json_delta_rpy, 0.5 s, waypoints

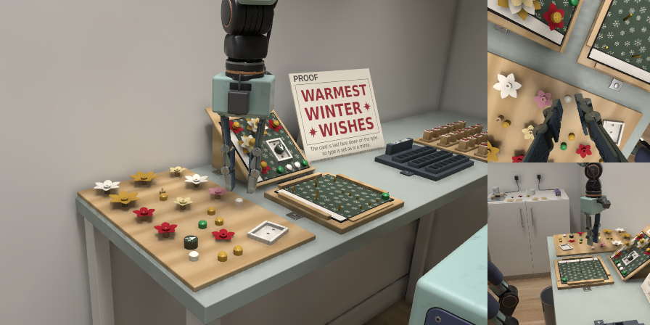R 544 -122 58, -1 -1 -100, -83 -55 1, 26. Base. Camera 1 422 363, 66 -67 -34, -70 -71 4

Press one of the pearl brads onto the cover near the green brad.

{"arm": {"position": {"x": 1.4, "y": 1.4, "z": -10.0}, "rotation": {"roll": 0.3, "pitch": -0.3, "yaw": 0.3}}, "base": {"forward": 0.1, "left": 0.1, "turn_left": 0.0}}
